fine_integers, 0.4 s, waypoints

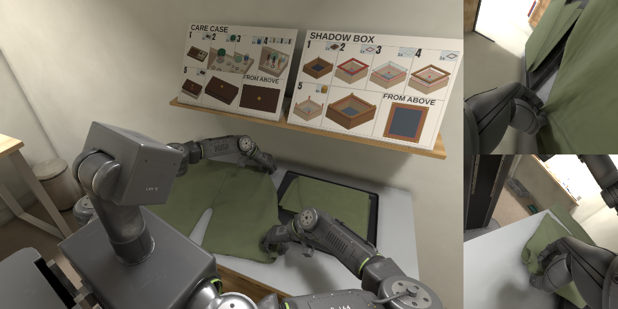R 403 -120 13, 0 1 -100, -35 94 1, 25, tips 13 23 104, 17 61 105, 3 62 105, -10 59 102, -23 61 92. L 723 110 11, 27 7 -96, -41 91 -5, 2, tips 13 -39 99, 17 -52 103, 3 -55 103, -11 -56 102, -24 -58 92. Base. Camera -54 -328 782, 62 50 -60, 61 -79 -3
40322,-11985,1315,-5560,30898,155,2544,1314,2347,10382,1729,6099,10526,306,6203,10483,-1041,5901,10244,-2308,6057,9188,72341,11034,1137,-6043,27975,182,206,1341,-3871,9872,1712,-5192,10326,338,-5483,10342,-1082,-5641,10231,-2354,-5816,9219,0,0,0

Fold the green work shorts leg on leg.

40363,-12082,918,-5556,30907,-4,0,1534,4715,9566,1749,4442,10141,406,5174,10228,-1037,5272,10236,-2309,5449,9187,72349,11081,964,-6044,27987,183,0,1395,-3767,10111,1696,-4813,10346,332,-5134,10368,-1084,-5014,10235,-2358,-5183,9219,9,-12,2
